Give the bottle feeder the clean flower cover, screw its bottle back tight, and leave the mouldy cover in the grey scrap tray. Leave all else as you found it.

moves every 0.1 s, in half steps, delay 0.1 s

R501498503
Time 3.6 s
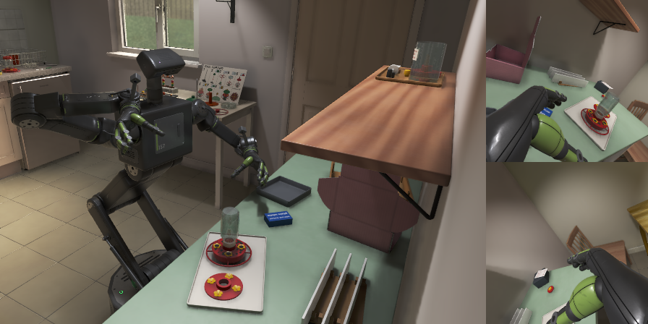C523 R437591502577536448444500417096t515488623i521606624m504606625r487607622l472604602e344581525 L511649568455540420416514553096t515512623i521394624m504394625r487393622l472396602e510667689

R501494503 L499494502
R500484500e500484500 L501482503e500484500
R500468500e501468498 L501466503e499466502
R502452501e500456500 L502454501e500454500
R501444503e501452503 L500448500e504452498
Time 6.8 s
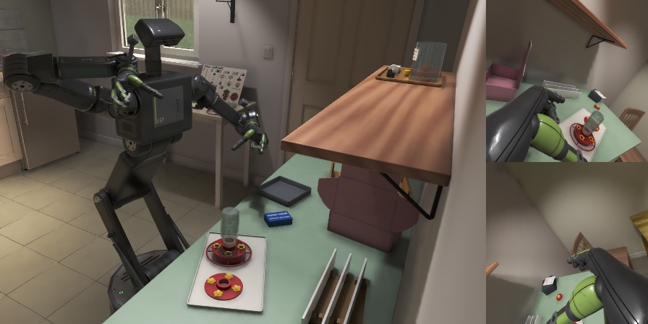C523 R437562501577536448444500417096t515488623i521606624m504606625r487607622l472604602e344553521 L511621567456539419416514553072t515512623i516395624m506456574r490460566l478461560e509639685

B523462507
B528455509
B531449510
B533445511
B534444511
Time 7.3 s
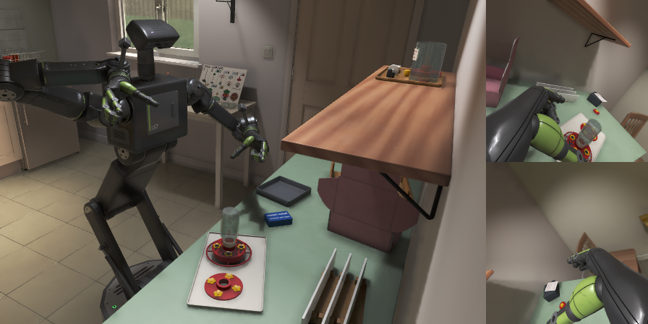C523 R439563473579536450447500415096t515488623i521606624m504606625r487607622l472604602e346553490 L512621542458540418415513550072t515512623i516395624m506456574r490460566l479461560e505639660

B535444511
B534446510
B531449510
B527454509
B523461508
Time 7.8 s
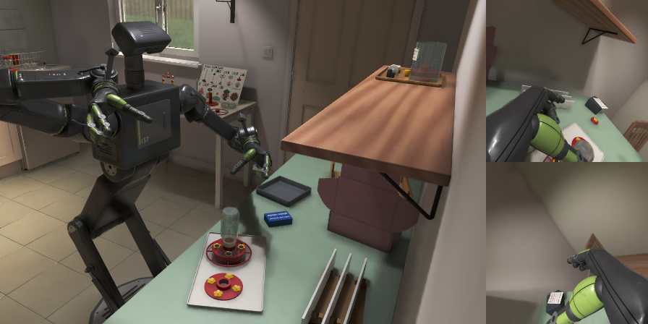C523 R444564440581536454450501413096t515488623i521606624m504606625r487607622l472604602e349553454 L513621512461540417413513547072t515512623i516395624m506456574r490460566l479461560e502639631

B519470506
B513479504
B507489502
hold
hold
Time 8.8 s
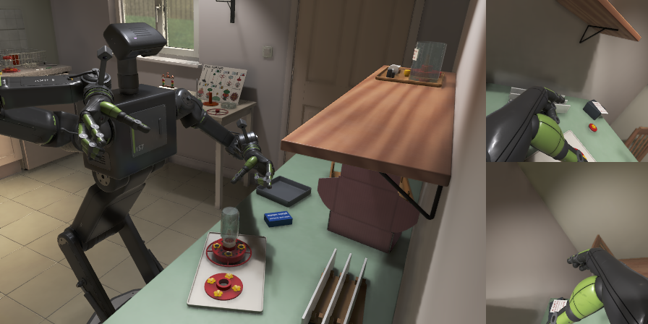C523 R446563427582536455452500413096t515488623i521606624m504606625r487607622l472604602e351553442 L514621500463540416412513545072t515512623i516395624m506456574r490460566l479461560e501639620

hold
hold
hold
Re493484515
Re489472526
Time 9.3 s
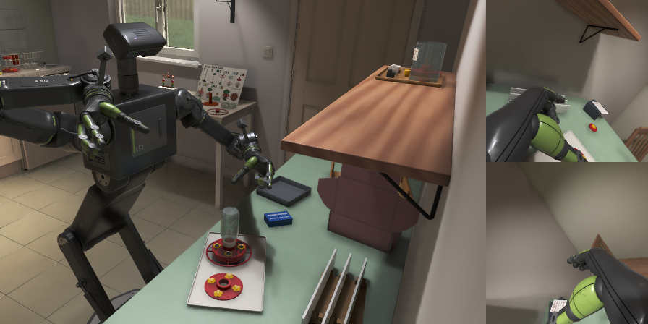C523 R446563427582536455452500412096t515488623i521606624m504606625r487607622l472604602e351552443 L514621500463540416412513545072t515512623i516395624m506456574r490460566l479461560e501639620

R498496503501496503500 Lt500491501i500509501
R497498505503482507500 L501502505503502499500t500488501i500511501
R497502505505468510500 L502506508507504497500t500487501i500514501
R495504504506456513500 L502508508509506496500t500488500i500513500
R499506506505448515500 L502512508511506497500t500487500i500512500
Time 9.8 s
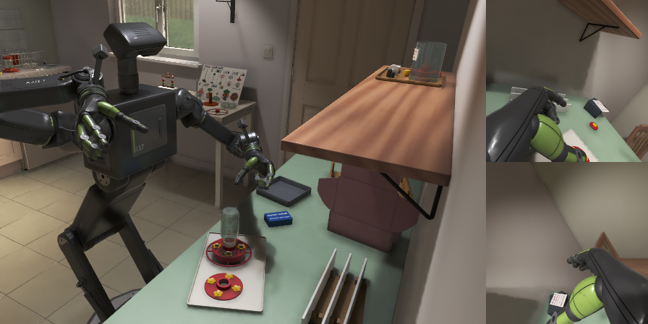C523 R446564428586542470467501406096t515488623i521606624m504606625r487607622l472604602e345568438 L514622501462543418413513548052t515499624i516408625m506456574r490460566l479461560e503637622

R507508511502444515500e572674431 L504514509512508496500t500491500i500508500m500500499l500500499
R512512514501446517500e576632455 L507516511512508496500t500497500m500500501l500499500
R514516520499446518500e553592478 L508522514515508495500t500490499i500511499m500500499r500499499l500500499
R515520525496444519500e538564491 L506526518516510496500t501476497i502524496m500500497r500500497l500500498
R523528535490442520500 L501532517516510496500t499500500i500498500m500500501r500500501l501500500
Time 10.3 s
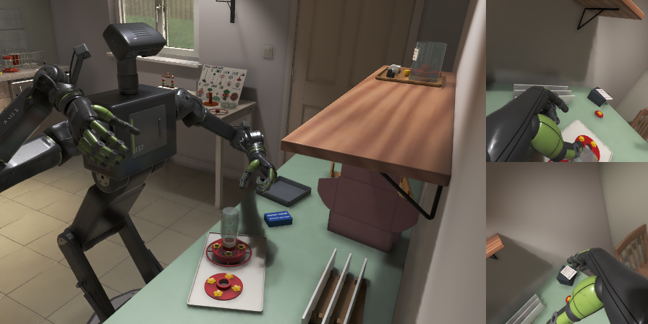C523 R448568433582555515517501401096t515488623i521606624m504606625r487607622l472604602e361601428 L516628504458554427417510555030t515485624i516424625m506456574r490460565l479461559e506631625

R531536545486444519500 L500532516515510495500t500508501i499489501m500500501r500500501l500500501
R541544553483452520500e509494496 L499534513512508496500m500500502
R546548558481462519500e500472496 L498530511509506496500
R545548557482472517500e490454497 L497528510508506498500
R538542549485482514500 L498524508505504499500
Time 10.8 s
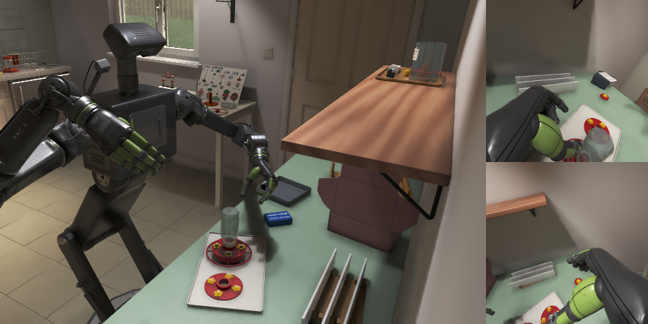C523 R457580447558572538558496419096t515488623i521606624m504606625r487607622l472604602e362597427 L515637507454563437422505562036t515488625i515418625m506457574r490460566l478461560e506629626

R532536543486488512500 L497520505505502499500
R533538541487490513500 L495520504505502499500
R544548550485492517500 L495526504505504499500
R555558564481492519500 L494534506505504499500
R562564575478494522500e643510495 L491536506504504498500
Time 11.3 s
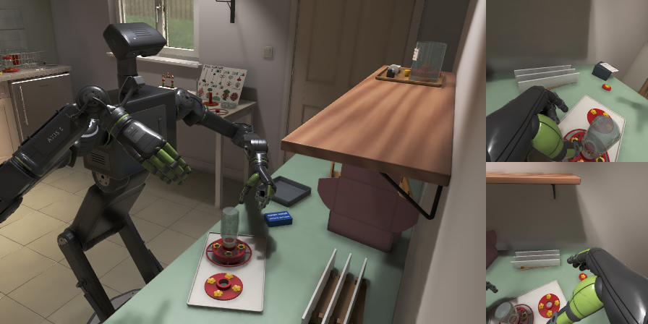C523 R467593459543584533567494426096t515488623i521606624m504606625r487607622l472604602e386601423 L514644508453567442424503565036t515488625i515418625m506457574r490460566l478461560e506630626

R561566577478496522500e631482507 L490538508504502498500
R559566576479500523500e621466512 L491536506503502499500
R560568574481502524500e623452525 L490536505503502499500
R561568572482502526500e624450538 L491534504503502499500
R562570571482504526500e623444551 L492530502503502499500e497506498
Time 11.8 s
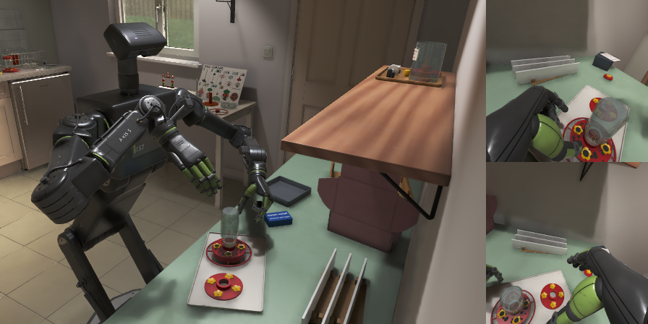C523 R483612479524596516570495429096t515488623i521606624m504606625r487607622l472604602e421592429 L512655509453569446426501567036t515488625i515418625m506457574r490460566l478461560e503632627

R562570571483506527500e616442563 L493524503503502499500e497506498
R559568568485508524500e607446574 L493520503503502499500
R547556557489506519500e582454569 L495516501
R535542542492504514500e559468557 L495510501
R516524524495502509500e533484534 L496504500
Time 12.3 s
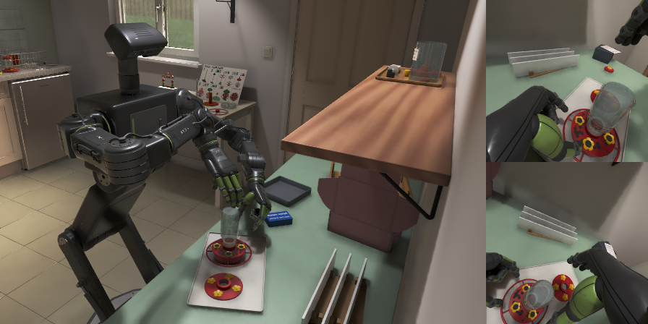C523 R498629495503600501567499425096t515488623i521606624m504606625r487607622l472604602e446579446 L511661510452570448427500568036t515488625i515418625m506457574r490460566l478461560e502634627

L496500500
hold
hold
R498498499
hold
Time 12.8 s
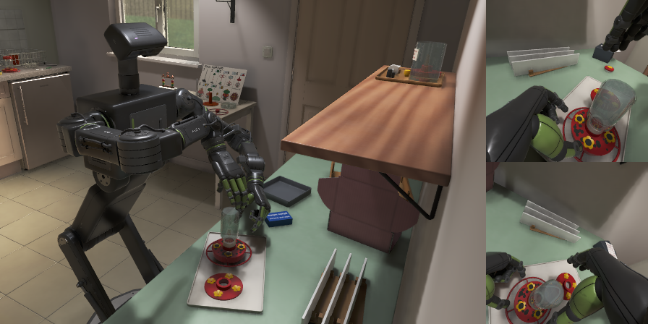C523 R499631497500600499566499425096t515488623i521606624m504606625r487607622l472604602e447579448 L511662510452570448427500568036t515488625i515418625m506457574r490460566l478461560e502634627

hold
L496496500
hold
hold
R497506498500508500500t500503501i500497501m500496500r500497500l500498501e504496505 L483510485495500504500
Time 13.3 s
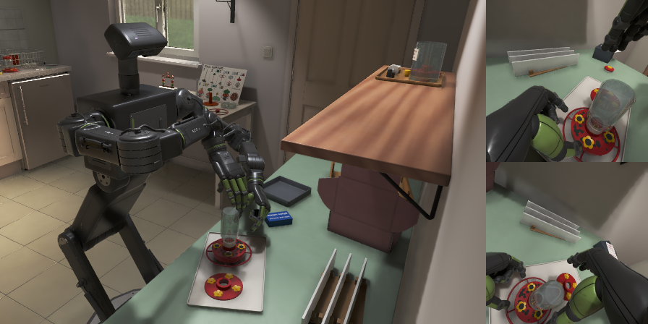C523 R499632497500600499566499425096t515488623i521606624m504606625r487607622l472604602e447579448 L511662510452570448427500568036t515488625i515418625m506457574r490460566l478461560e502634627

R497514498500516500500t500512501i500488501m500488500r500488500l500491505e508494510 L471524471492500509500
R498524496500524500500m500488500r500488500e512492514 L460530462489500510500
R498530496500530500500t500505500i500495500m500495500r500495500l501493503e517488522 L458530458489500510500
R498532499501532498500t500503500i500497500m500496500r500496500e519488526 L460526462
R497532501501534498500t500510501i500495501m500497500e519490526 L468524469
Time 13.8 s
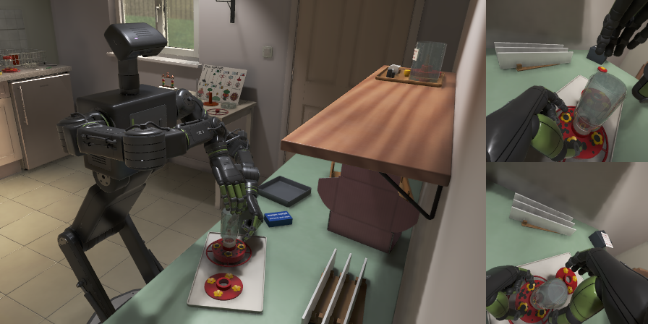C523 R499638496500600500550500414081t515499624i521595625m504595625r488596622l473593608e451576453 L503668501447562443427500568036t515488625i515418625m506457574r490460566l478461560e498643620

R497532501500534500500t500503500i500498500m500497500e519494526 L482520484
R497532501502532501500t500512500i500495500m500497500l499503499e521510527 L493522496500500500500
R497534501502532501500t500496499i500501499m500499500e518522520 L497522501
R498532499500530500500m500501500 L497524501
R499526497500524500500m500501500 L496524500t497499499
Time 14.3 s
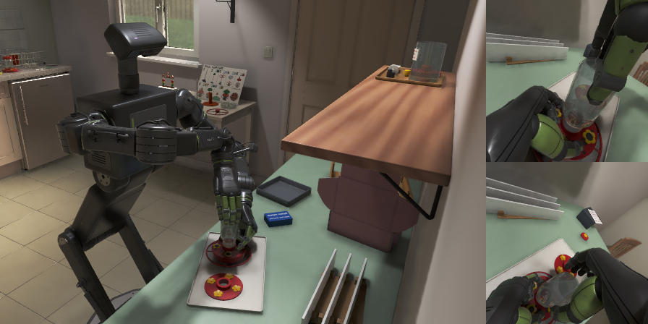C523 R499647497500600500522500402069t515506625i521590625m504591625r488593622l473593608e456579459 L500673498447561441427501568036t518489625i517419625m506457574r490460566l478461560e496645618

R498518496500518500500 Lt495499499
R498508496500510500500 L495522501t493498499
Li497499501
R498498499 Lt492497500
Lt491497500i496498500
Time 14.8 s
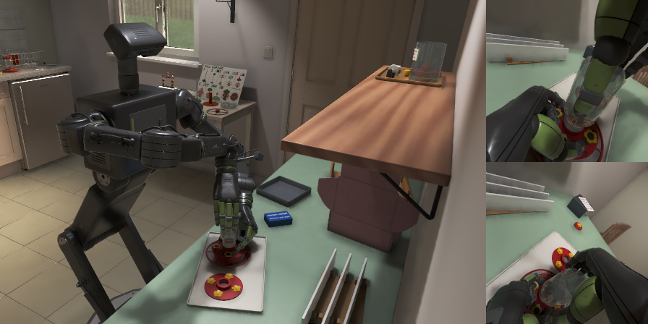C523 R499650497500600500510500401076t515501624i521592625m504592625r488593622l473594608e457582461 L500673498447561441426502568036t519489624i518419626m506457574r490460566l478461560e496646618

Lt490498500
L495522501i495498500
R499498497 Lt489498500i495498500
Lt489498500i495498500
Lt489498499i495498499
R499498497 Lt488498499i495498499
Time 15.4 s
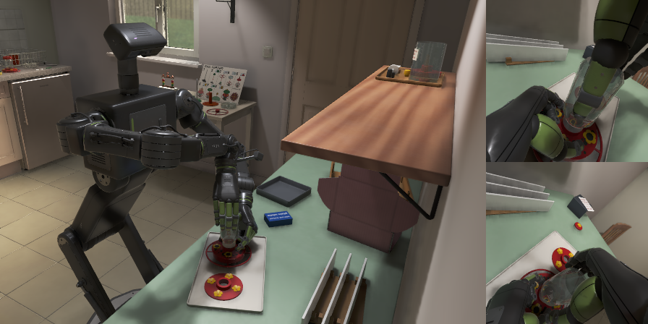C523 R499650497500600500511500401076t515501624i521592625m504592625r488593622l473594608e457582461 L500673498447560441427502568036t517488624i515419626m506457574r490460566l478461560e496645618

Lt488498499
Lt488498499
Lt488498499
Lt488498499
Lt487498499
Rt500513500i500488500m500489500r500490500l500490502
Rt500514500i500487500m500488500r500488500l500488502 Li496498500
Rt500513500i500487500m500488500r500488500l500487501 Lt486498499
Rt500511500i500488500m500488500r500488500
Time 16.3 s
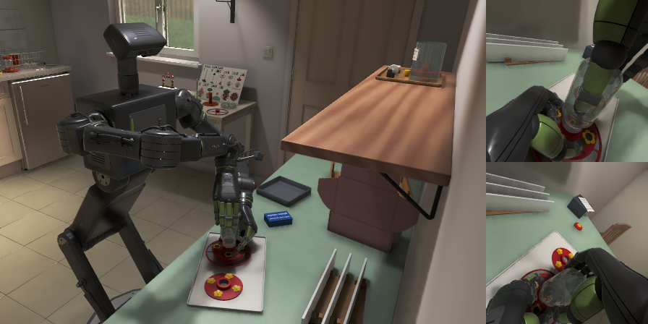C523 R499650496500600500511500401054t515512624i521581625m504582625r488583622l473583611e457582461 L500672498446560441427501568036t516488625i515419625m506457574r490460566l478461560e496645618

Rt500502500i500499500m500499500r500494500l500497499
Rt501513499i500494500m500497499 Lt486497498i497497499
Rt502529493i499486497m500494497
Rt503541487i499478495m500488497
Rt503538488i499477495
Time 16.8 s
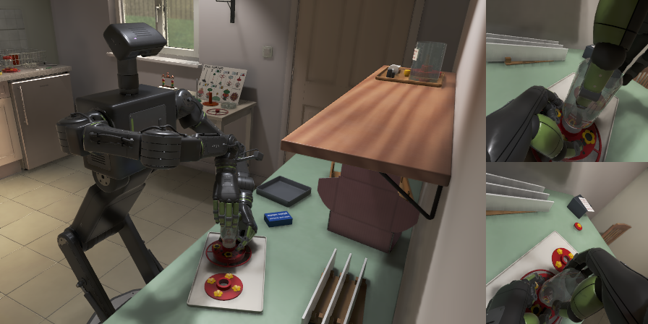C523 R499650497500600500511500401048t516517624i521580625m504581625r488575622l473578609e457582461 L500672498446560441427501568036t516488624i514418625m506457574r490460566l478461560e496645618

Rt503539486i499474494m501484496r500497500l500497500 Lt485498498
R498498496i499473494 Li497498500
Rt502539486
hold
R498500499500492500500r500494499l500499500 Lt485498498i498498500
R498502499500474500500
R496502500500446500500
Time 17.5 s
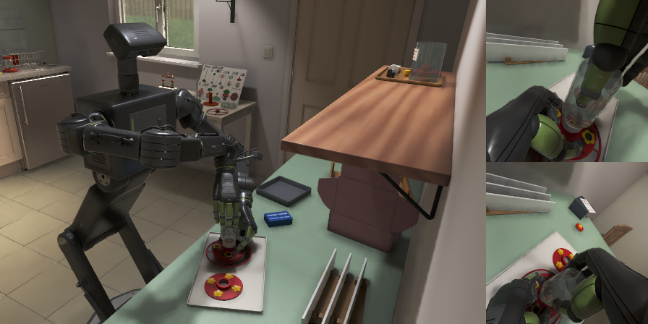C523 R499650497500600500519500402047t516518624i521579625m504581625r487572622l473574609e456581459 L500672498446560441427501568036t516488624i515418625m506457574r490460566l478461560e496645618

R496502500500418500500e467476459
R495502501500400500500r501497499 Li498498501
R493500500500392500500e437476434
R493500500500390500500 Lt485498499
R493500500500390500500t501540486m501484497r500495499e421486433
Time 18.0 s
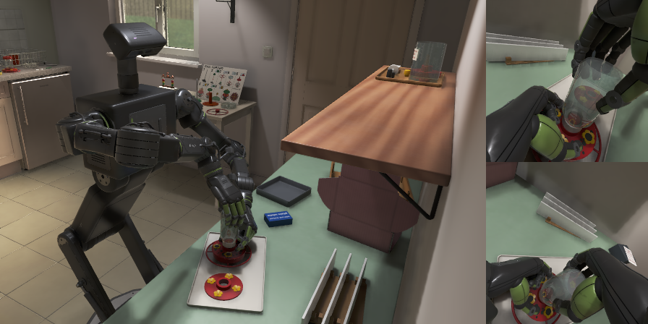C523 R498650497500600500588500452047t516518624i521579625m504581625r488572622l473574609e443575444 L500672498446560441426501568036t516488624i515418626m506457574r490460566l478461560e496645618

R492500498500392500500 Lt489497500
R492500498500398500500e433482457 Lt497489499i500507499m500500498r500500499l501500499
R492502498500408500500e454468479 Lt499480497i501517497m500500497r500500497l501500497
R494500499500426500500e476458497 Lt500473495i501524495m500500497
R495500497502444501500 Lt498485498i500519497m500500497r500500497l501500497
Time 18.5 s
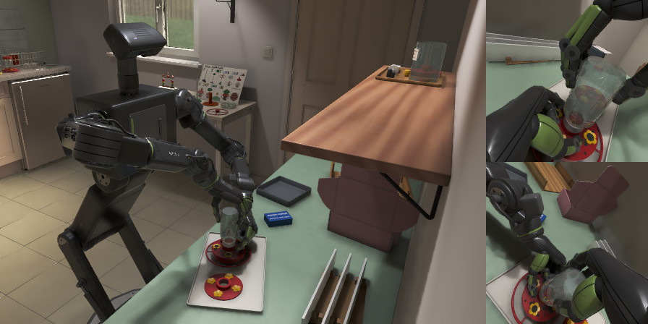C523 R497650497500600499593501536047t515518624i521579625m504581626r487572622l473574609e429568436 L500673497447561441427501568021t519478623i518426625m506456572r490460564l479461557e496645618

R495500497502454501500 Lt497488498i499511498m500500497r500500497l501500497
R498500496500456500500 Lt496492499i498507499m500500497
R498500496500454500500e494530487 Lt496496500i498502500m500500497r500500497l500500498
R498500496500450500500 Lt496498500i498501500m500500497l500499498
R498500496500446500500 Lt496500500i498500500m500499498r500499498l500499499
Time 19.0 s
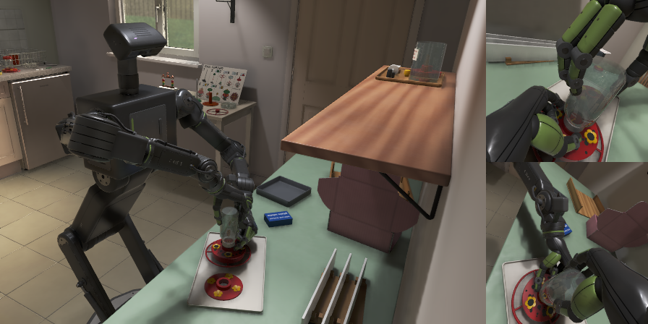C523 R496650496500600500570500572047t515518624i521579625m504581626r487572622l473574609e427571434 L500673498447561441427502568021t520477624i518426625m506456567r490460560l479460554e496646618

R498500496500444500500 Li498499500m500499500r500498500l500499500
R499500495500438500500 Lt495501500m500500502r500499501l500500502
R499498495500422500500e529550510 Li497498501m500501503r500500502
R499498495501406498500 Lt495501500m500501503r500500503l500501502
R500498496501396498500 Lm500500503l500501502
